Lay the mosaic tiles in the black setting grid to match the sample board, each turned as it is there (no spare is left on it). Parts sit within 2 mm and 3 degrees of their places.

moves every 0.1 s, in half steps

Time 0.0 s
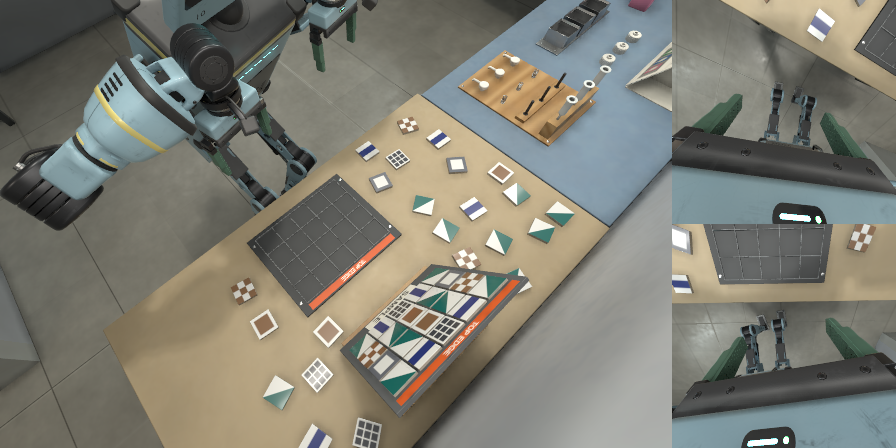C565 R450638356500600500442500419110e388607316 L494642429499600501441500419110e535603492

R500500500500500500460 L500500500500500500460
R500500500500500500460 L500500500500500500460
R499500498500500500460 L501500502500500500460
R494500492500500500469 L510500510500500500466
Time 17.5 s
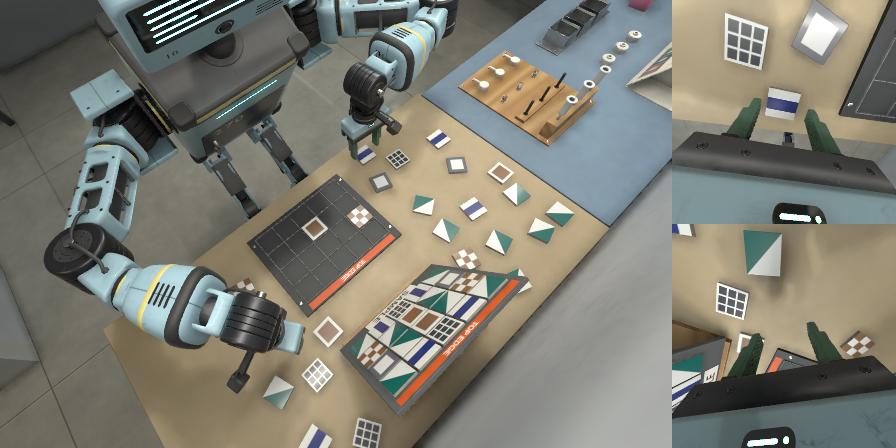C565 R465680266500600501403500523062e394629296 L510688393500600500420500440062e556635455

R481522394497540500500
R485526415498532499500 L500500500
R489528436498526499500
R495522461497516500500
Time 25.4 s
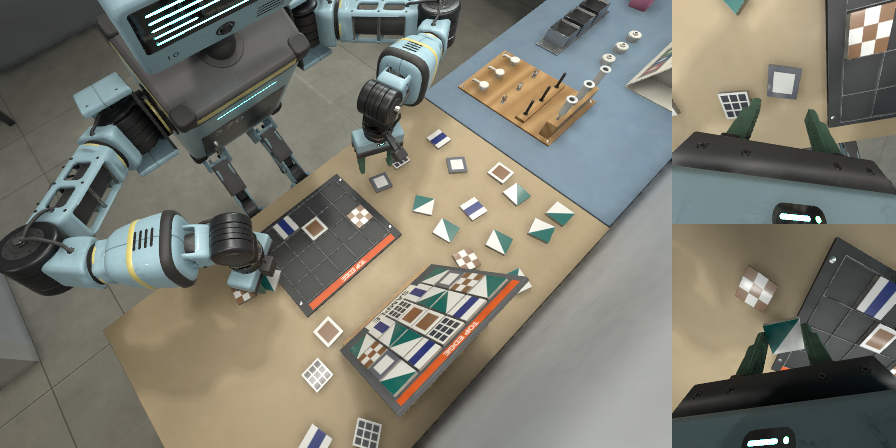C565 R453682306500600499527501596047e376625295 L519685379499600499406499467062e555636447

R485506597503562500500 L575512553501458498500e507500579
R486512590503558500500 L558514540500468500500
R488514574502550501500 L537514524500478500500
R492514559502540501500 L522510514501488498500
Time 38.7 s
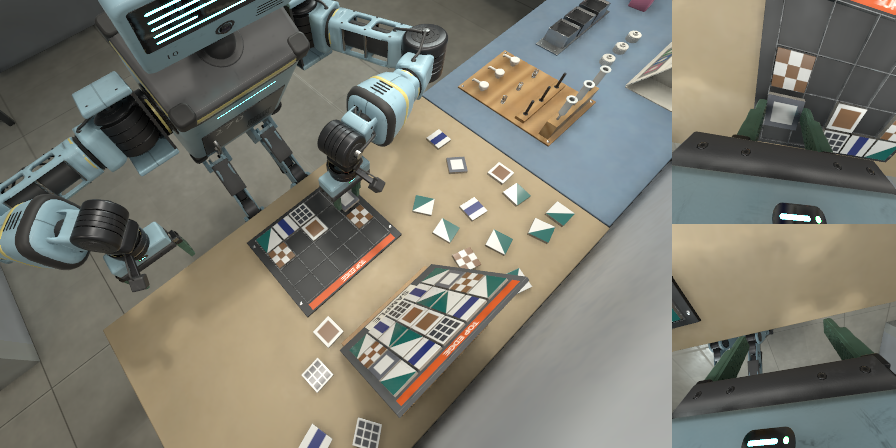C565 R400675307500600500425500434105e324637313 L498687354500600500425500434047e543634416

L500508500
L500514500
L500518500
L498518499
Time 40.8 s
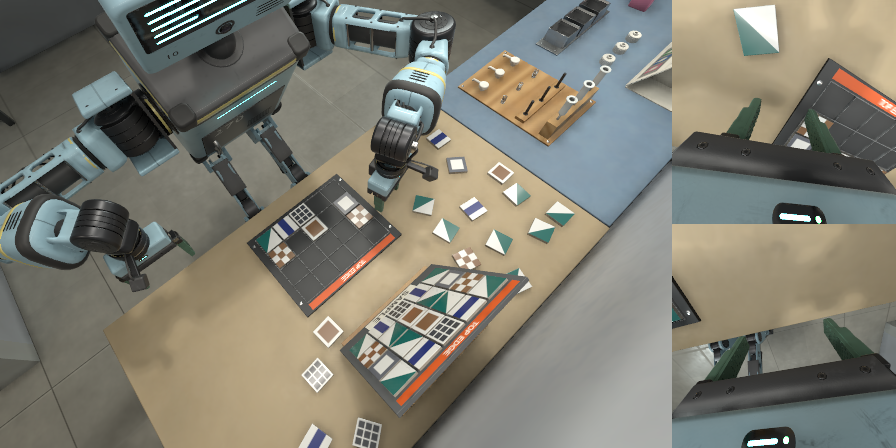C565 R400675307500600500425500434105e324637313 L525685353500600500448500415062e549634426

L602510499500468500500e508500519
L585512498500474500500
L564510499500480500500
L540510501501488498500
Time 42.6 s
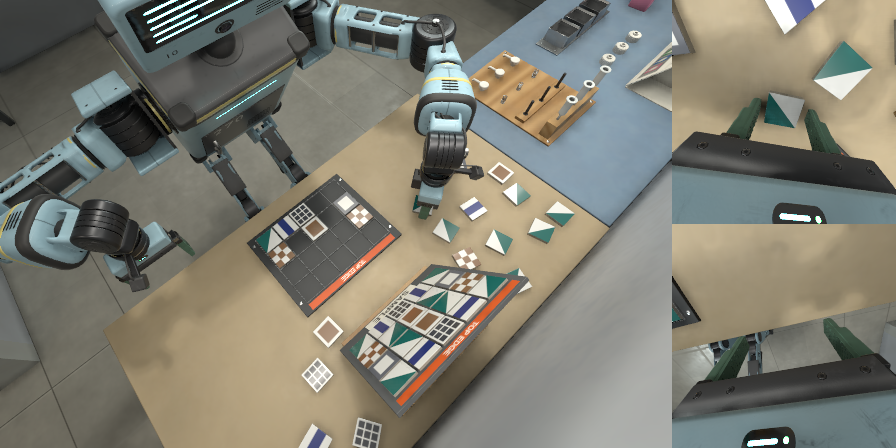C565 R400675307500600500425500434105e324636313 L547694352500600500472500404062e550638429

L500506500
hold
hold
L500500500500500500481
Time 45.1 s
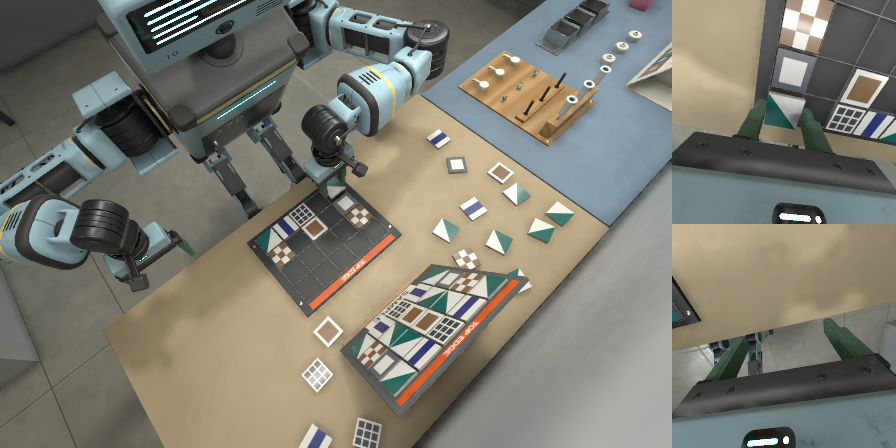C565 R400675307500600500425500434105e324637313 L489687363500600500425500434047e544633417

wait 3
L500500500
hold
hold
L499506502
L499512502
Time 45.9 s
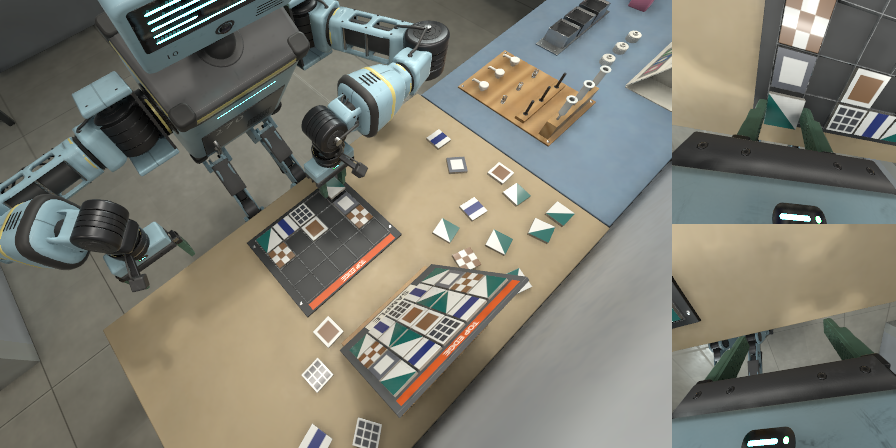C565 R400675307500600500425500434105e324637313 L489688364500600500425500434047e544633417

L500516500
L500518500
L500516500
L500510500
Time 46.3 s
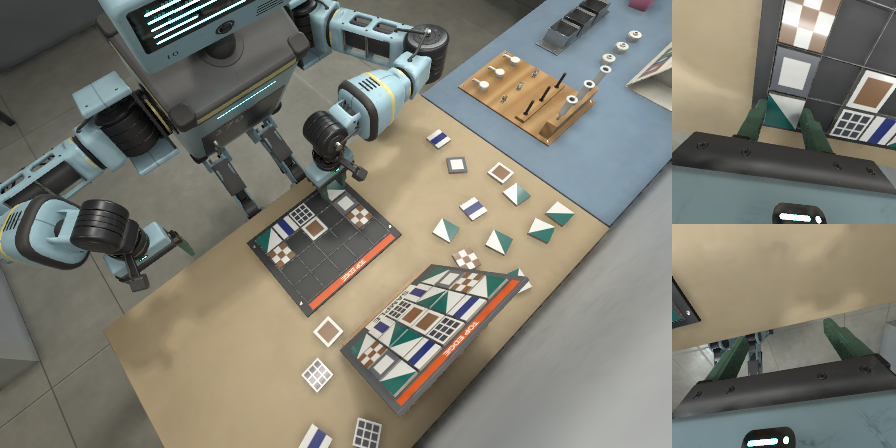C565 R400675307500600500425500434105e324637313 L489691364500600500425500434047e544635417

L500506500
L500502500498502499510
L500500500498502499509
L500500500500500500500
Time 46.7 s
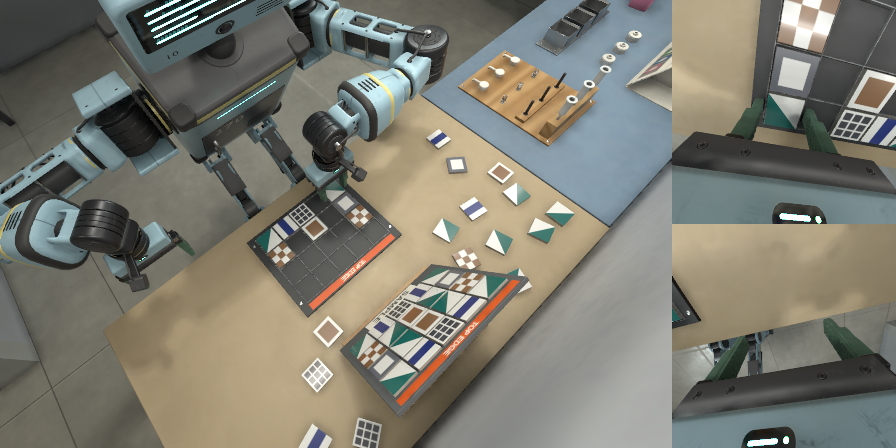C565 R400675307500600500425500434105e324637313 L489692364500600499425500434056e544636417

hold
L500498500
L500488500
L506478499500500500506
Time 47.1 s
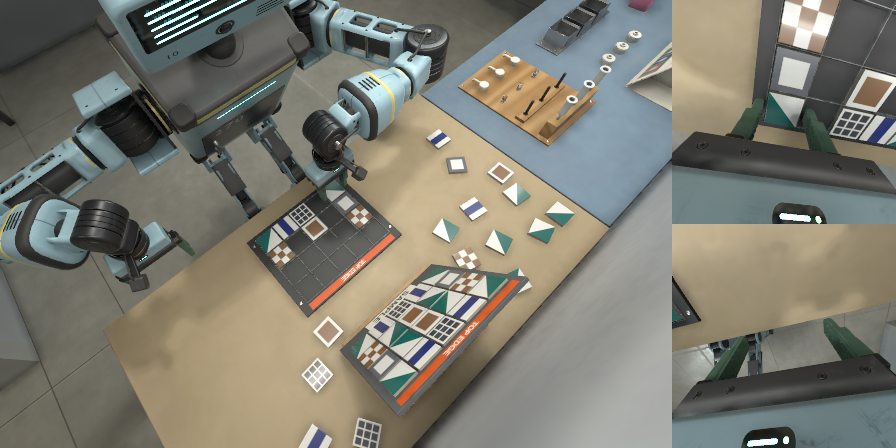C565 R400675307500600500425500434105e324637313 L489690364500600500425500434057e544635417

L521474496500502500500
L542476492
L570482488501504498500
L595486485501506498500
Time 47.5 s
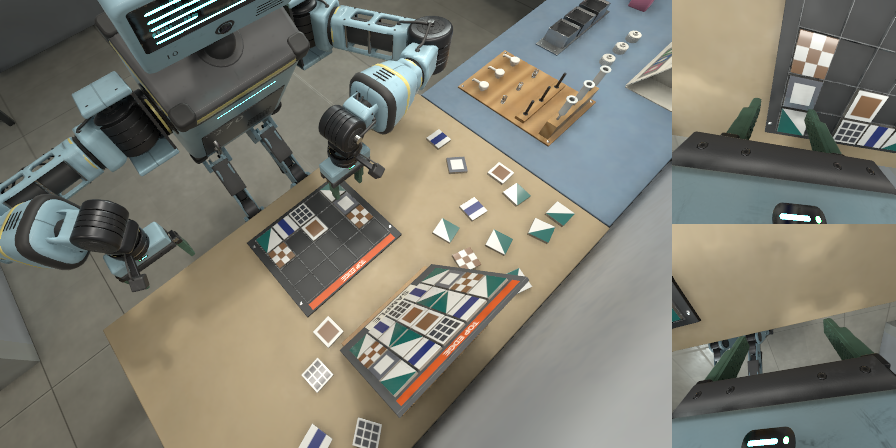C565 R400675307500600500425500434105e324637313 L501685361500600500423500436062e546633422

L609490483500508500500e518494539
L615496483500508500500
L616498481500508500500
L617498480500508500500
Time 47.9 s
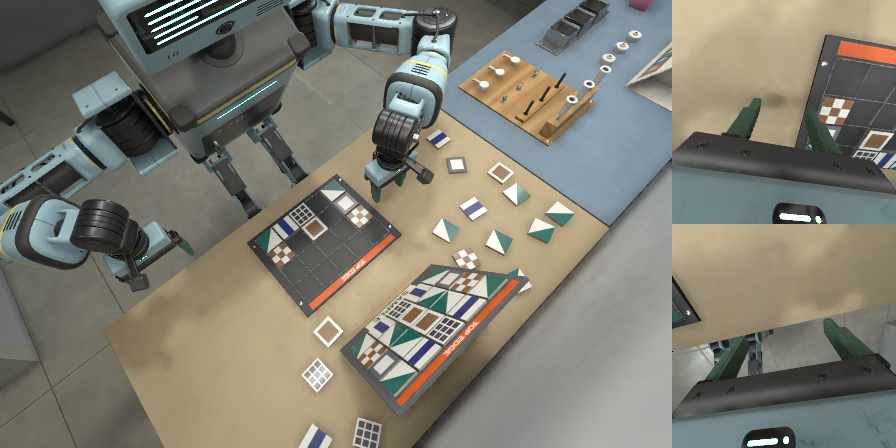C565 R400675307500600500425500434105e324637313 L526684357499600500419500441062e550634430

L617498480500508500500
L614500480500508497500
L616502481500506497500e497500490
L614504480500506500500e492496484
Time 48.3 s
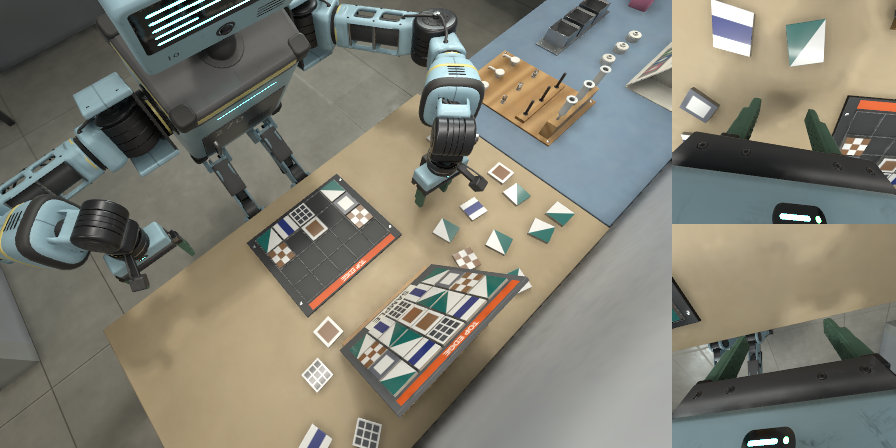C565 R400676307500600500425500434105e324637313 L552685353499600500416500445062e550635430

L612506480500508500500
L602508480500508497500
L583516484500506497500
L561514487498504499500
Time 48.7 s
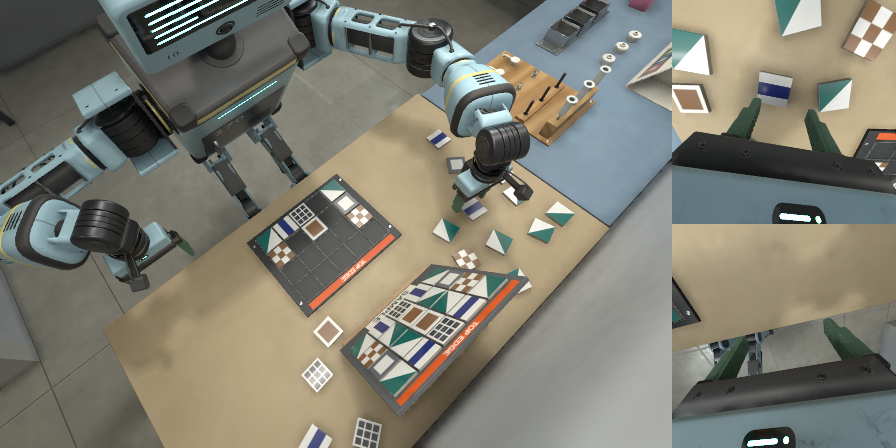C565 R400675307500600500425500434105e324637313 L572687349499600500414500450062e547635422

L539512492
L519508495
L508504496
hold
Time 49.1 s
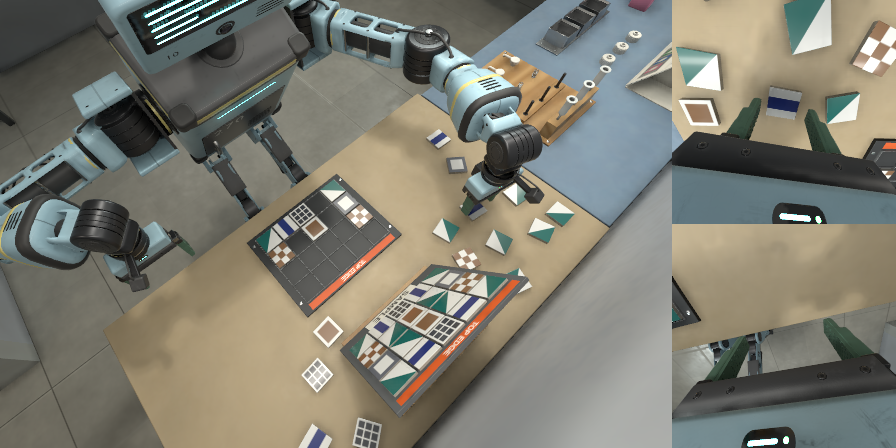C565 R400675307500600500425500434105e324637313 L577688348500600500413500450062e545637419

hold
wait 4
L500508500500498500500
L501516498500496500500
L501522498500496500500
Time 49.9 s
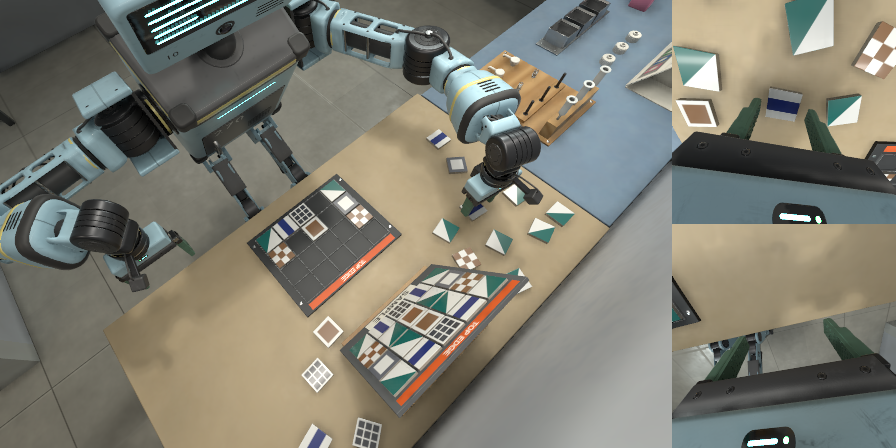C565 R400675307500600500425500434105e324637313 L577690348500600500414500449062e545637419

L501522498500496500500
L500518500
L500512500
L500508500
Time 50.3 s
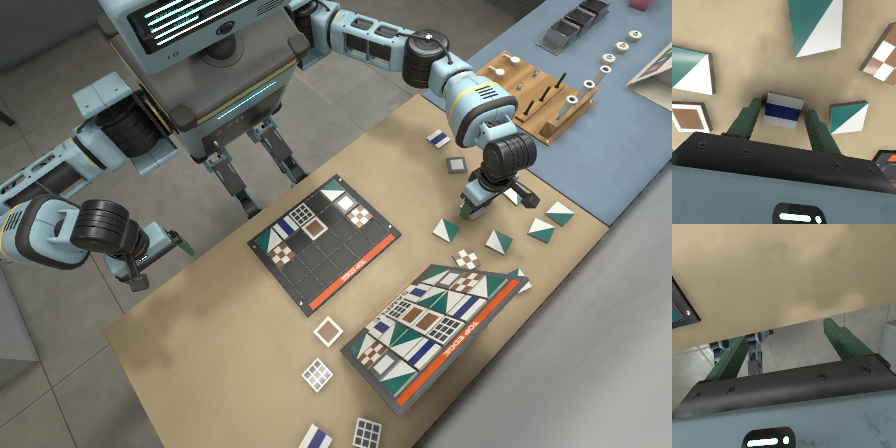C565 R400675307500600500425500434105e324637313 L577694348500600500415500447062e545639418

L500504500500500500481
hold
hold
hold
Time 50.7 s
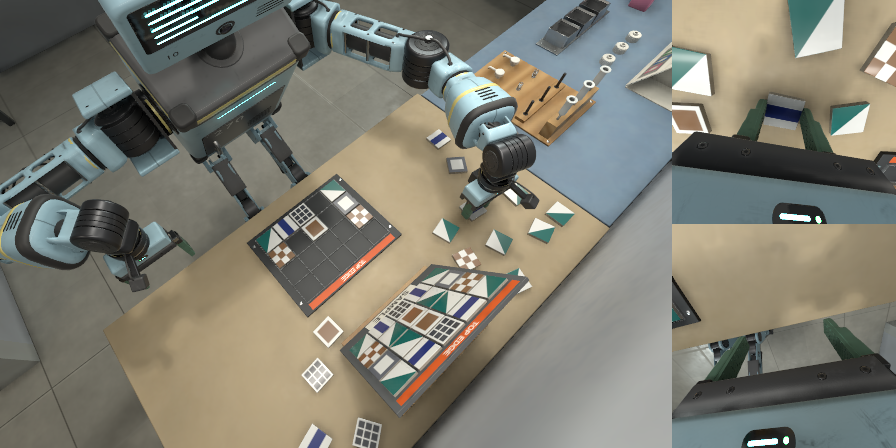C565 R400675307500600500425500434105e324637313 L577694348500600500415500447047e545640418

L500496500
L500480500500500500495
L496464499
L479458494
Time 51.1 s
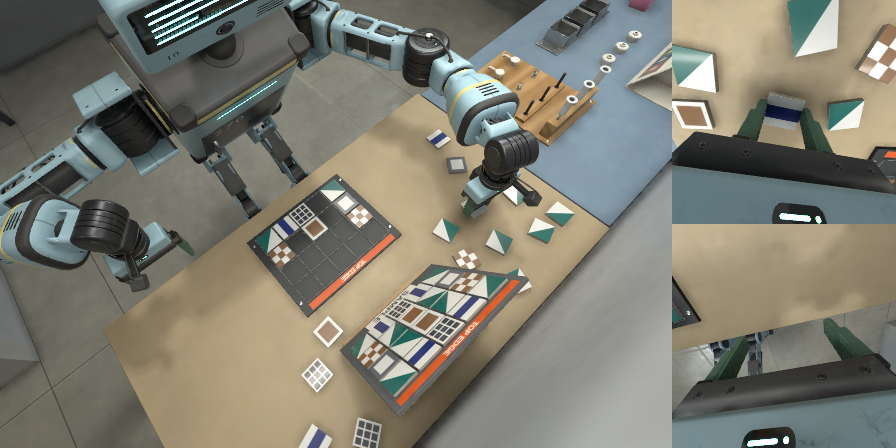C565 R400675307500600500425500434105e324637313 L576690348500600500415500447047e545638419

L460462487500498500500e499474504
L433468478500494500500
L411476471500494500500
L395488466502494501500
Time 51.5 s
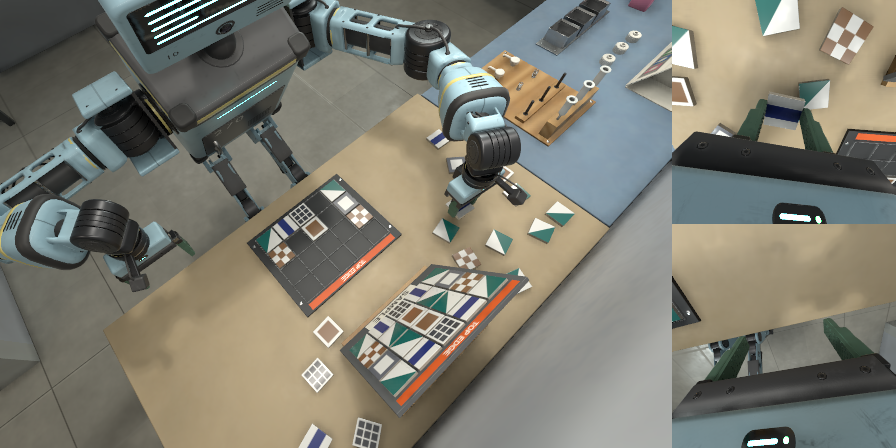C565 R400675307500600500425500434105e324637313 L563684344501600500417500445047e545634419

L390494465502492501500
L386498464500492500500e482494471
L389500464500492500500e477492467
L389502464499494502500e474498459
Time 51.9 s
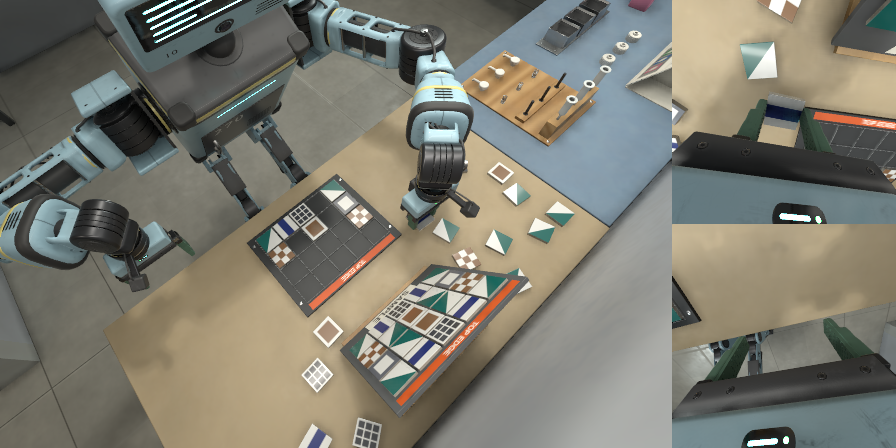C565 R400675307500600500425500434105e324636313 L538683336501600500420501440047e541633413

L387504463499494502500e469500458
L393504465500492500500e463498453
L401510468500492500500e462500455
L418514475
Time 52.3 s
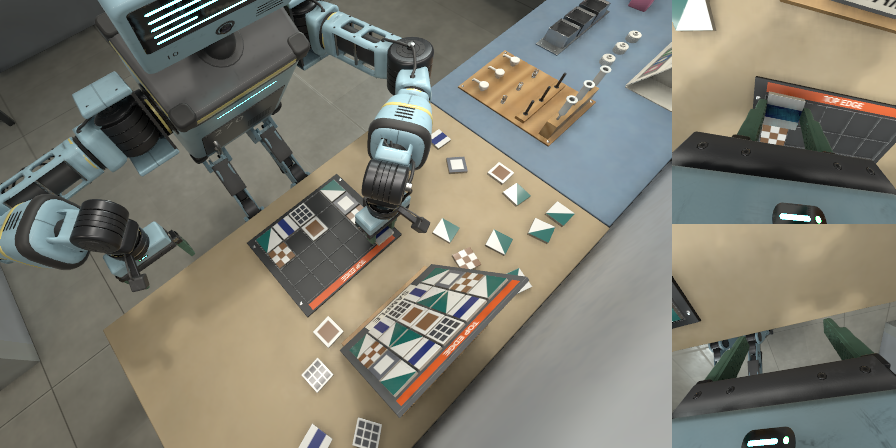C565 R400675307500600500425500434105e324637313 L515684329501600500424501435047e533633403

L439514481499496502500
L463512489
L482508494
L492504497
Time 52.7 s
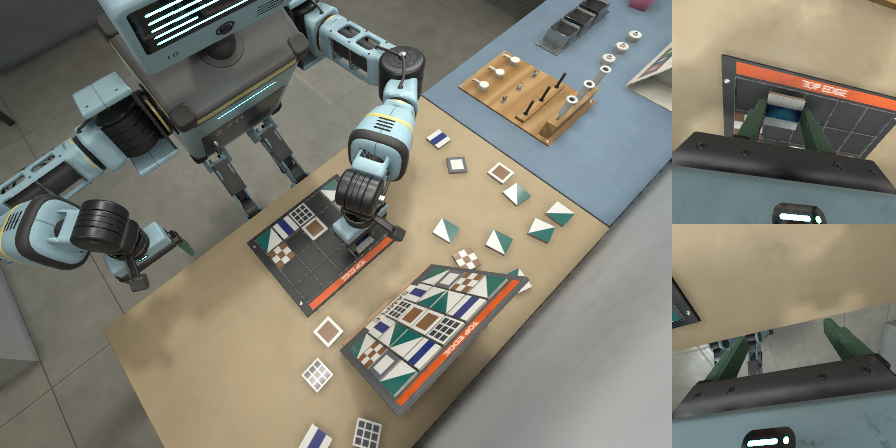C565 R400675307500600500425500434105e324637313 L505687326500600500425500434047e529634399

hold
hold
hold
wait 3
L500506500
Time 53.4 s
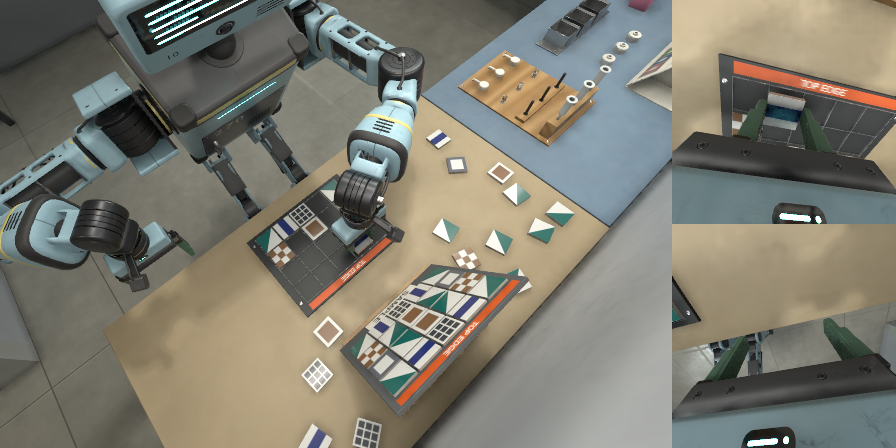C565 R400675307500600500425500434105e324637313 L505687326500600500425500434047e529634399

L500512500
L500518500
L501520498
L501516498
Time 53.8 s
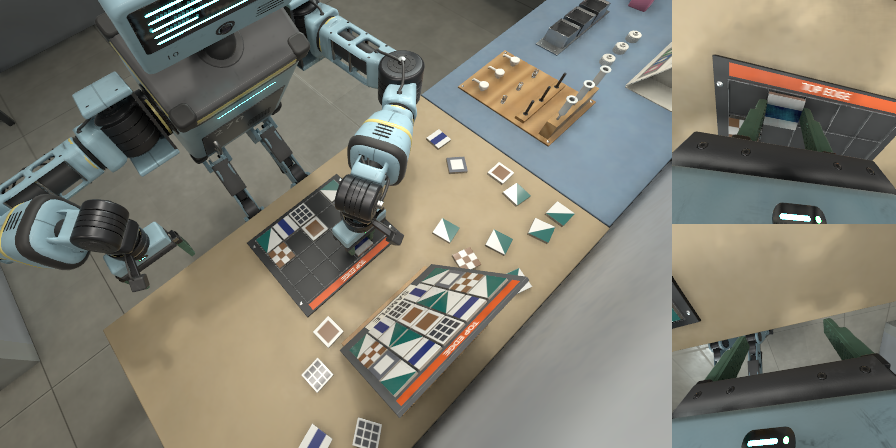C565 R400675307500600500425500434105e324637313 L505691325500600500425500434047e529636399

L500512500
hold
L500502500500500500510
L500500500500500500509
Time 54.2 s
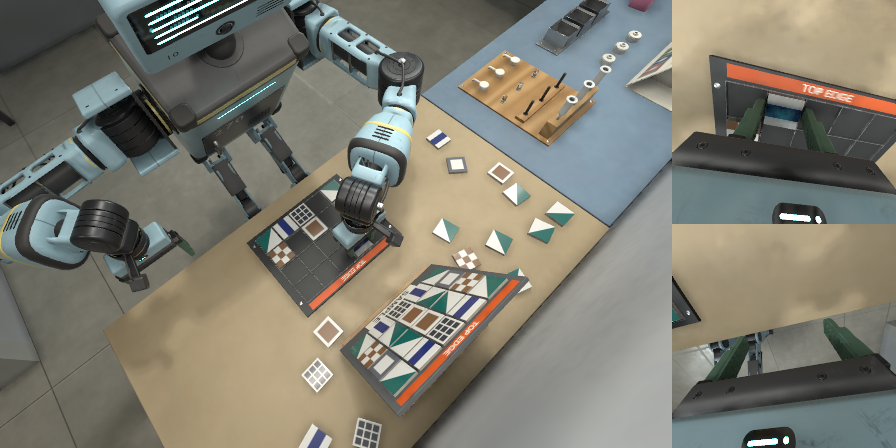C565 R400675307500600500425500434105e324637313 L505692325500600500425500434053e529637399

hold
hold
L500498500
L502488501
L506478502500500500506
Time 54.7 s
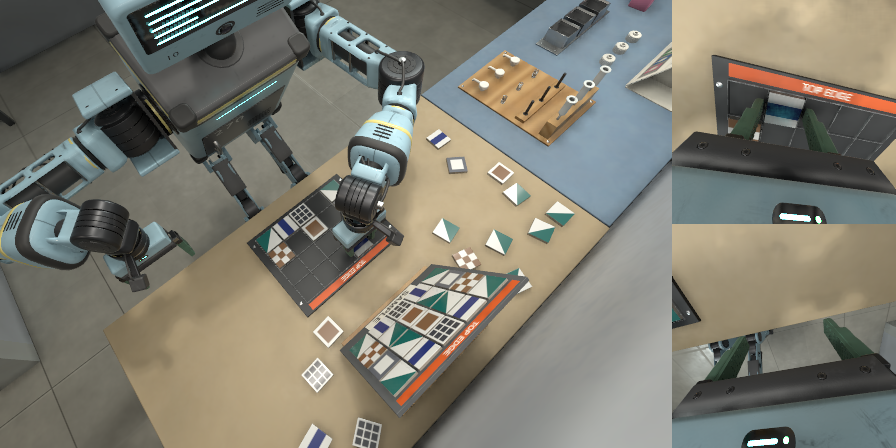C565 R400675307500600500425500434105e324637313 L505691326500600500425500434056e529637399

L522474504500496500500
L545476507500494500500
L576480513500492500500
L602486519500488500500e529490531
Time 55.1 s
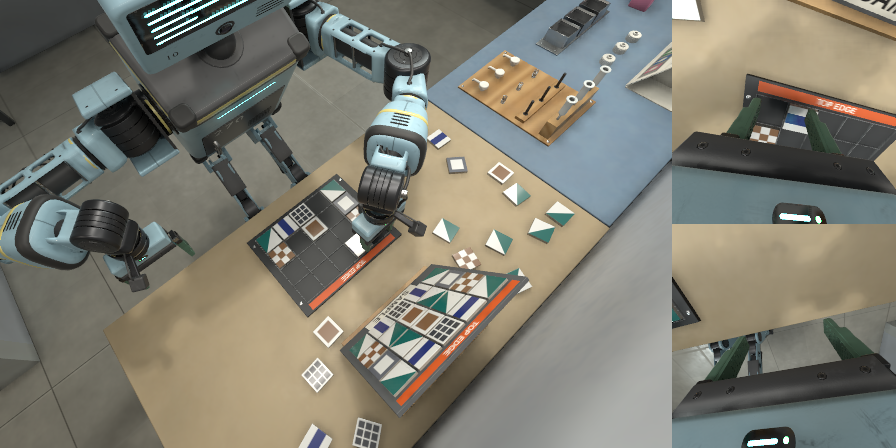C565 R400675307500600500425500434105e324637313 L515686327500600500428500431062e533635402

L618492521500486500500e528490529
L625498521500486500500e525498530
L621506521500488500500e518504522
L612510519500488500500
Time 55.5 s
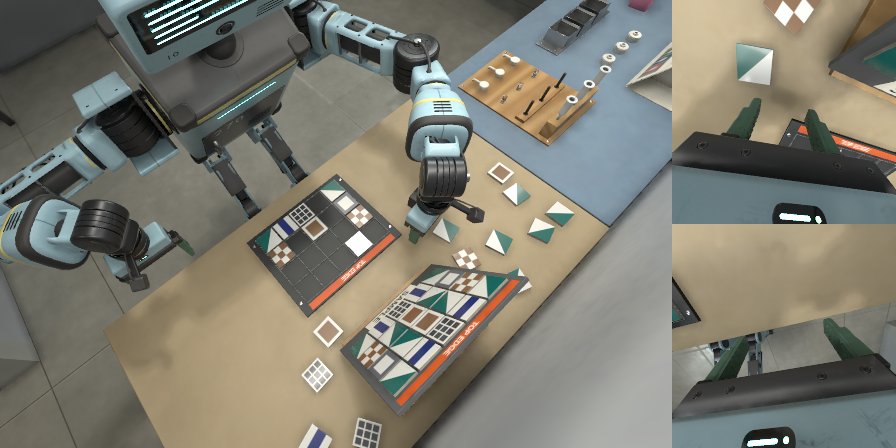C565 R400675307500600500425500434105e324637313 L545686332500600500436500423062e538634408

L592512516500490500500
L569514513501492498500
L542510508
L520506503498498499500
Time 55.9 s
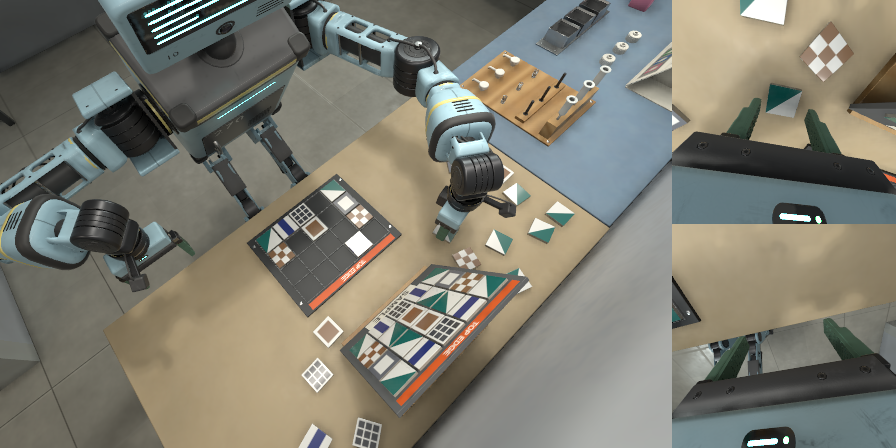C565 R400675307500600500425500434105e324637313 L558688334500600500440500420062e538636409

L509504502498498499500
hold
hold
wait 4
L500508497
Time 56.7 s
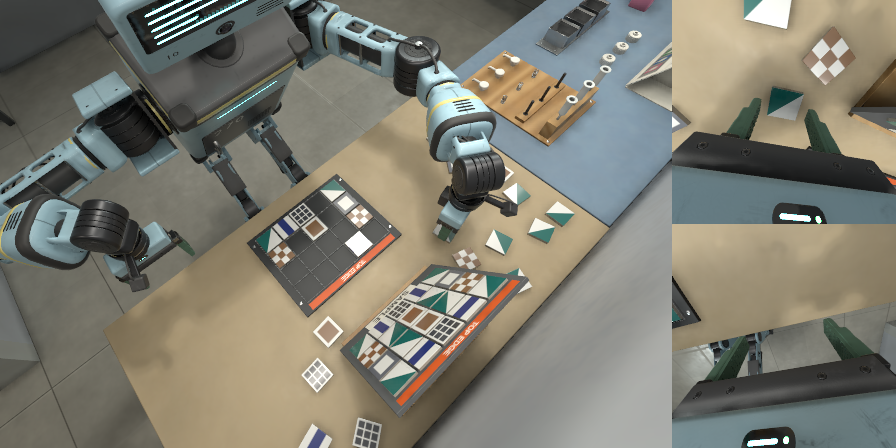C565 R400675307500600500425500434105e324637313 L558688335500600500440500420062e539636409

L500516497
L500522497
L500522497
L498518499
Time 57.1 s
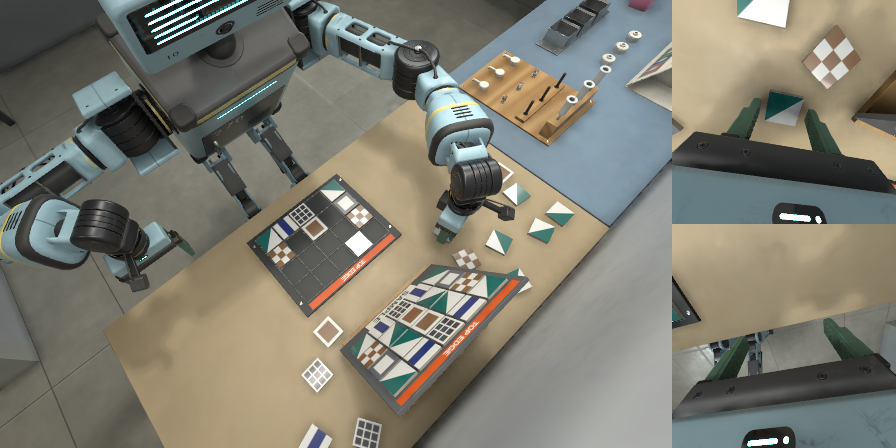C565 R400675307500600500425500434105e324637313 L558693334500600500440500420062e538638409

L500512500
L502508501
L500504500500500500481
hold
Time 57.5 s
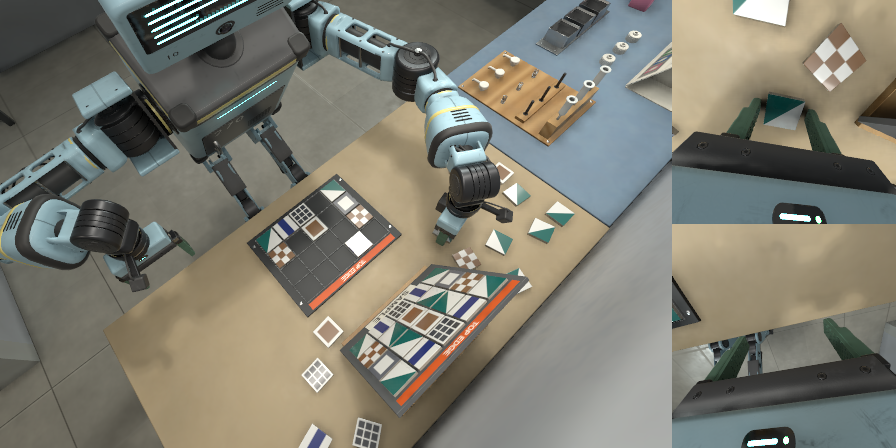C565 R400675307500600500425500434105e324637313 L558695334500600500440500420062e538639409

hold
hold
L500496500
L500482500500500500495
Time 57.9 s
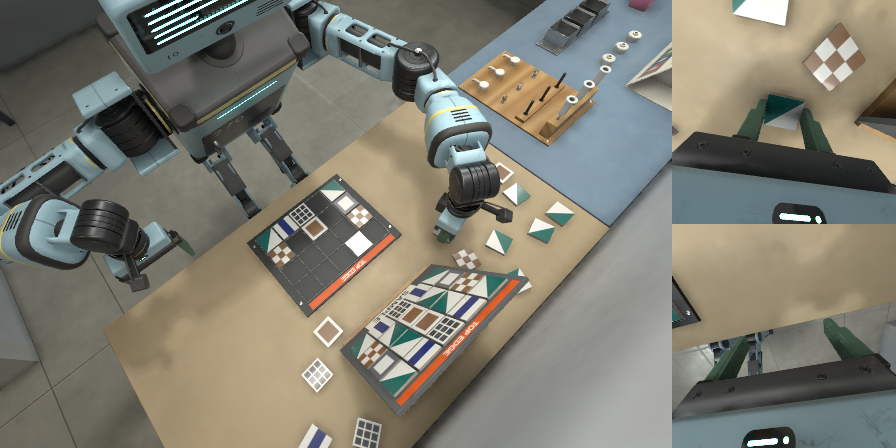C565 R400675307500600500425500434105e324637313 L558694334500600500440500420047e538639409

L493466499
L472462501500504500500
L449464501500508500500e508478509
L417472499502512501500e505480509
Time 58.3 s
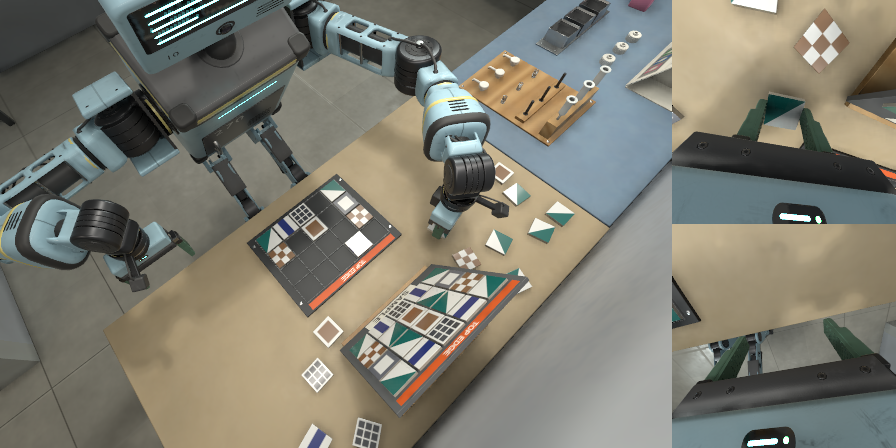C565 R400675307500600500425500434105e324637313 L554688334500600499439500421047e539636410

L389482500502514501500e502482507
L376494500500516500500
L379502499500516500500
L399512500502514501500
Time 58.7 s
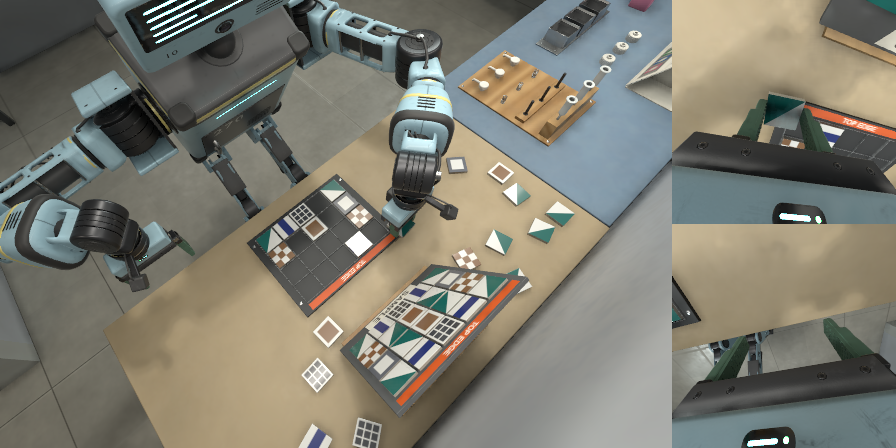C565 R400675307500600500425500434105e324637313 L527685334501600500429500429047e539633410

L423510498502512501500
L450510499
L474506500499504502500
L490504500
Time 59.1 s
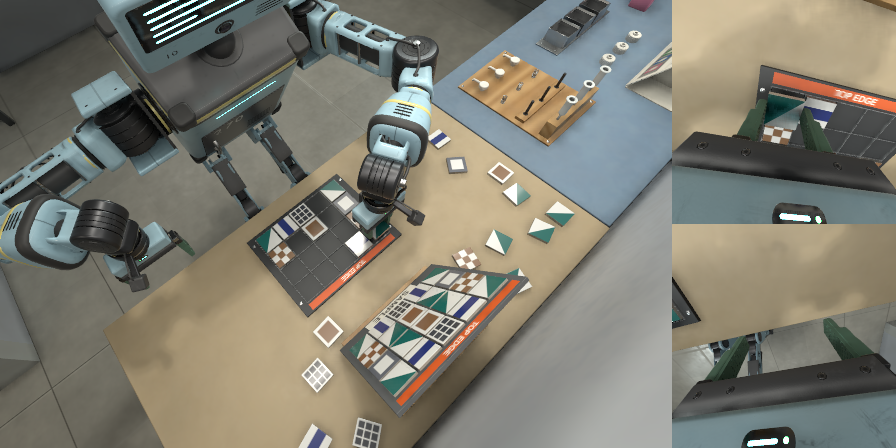C565 R400675307500600500425500434105e324637313 L515687334500600500425500434047e537635408

L497500500500500500500
L500500500
hold
hold
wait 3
